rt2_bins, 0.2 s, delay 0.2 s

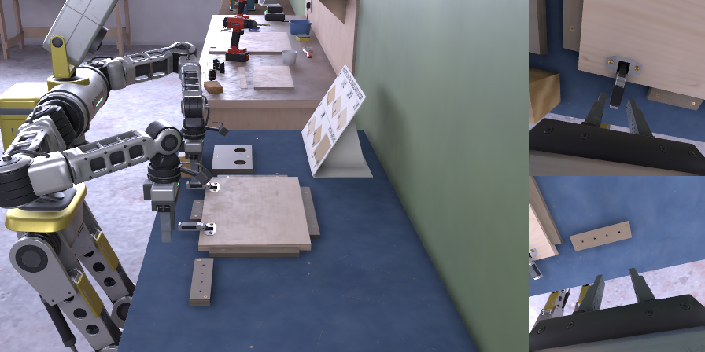R 329 -400 1005, 0 -1 -100, -1 -100 1, 45. L 344 118 910, 0 0 -100, 1 -100 0, 36. Base. Camera 495 -1595 1647, 3 92 -40, 100 -3 1

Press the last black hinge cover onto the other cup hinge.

0 128 128 128 128 128 128 150 131 122 158 128 127 128 90 128 128 128
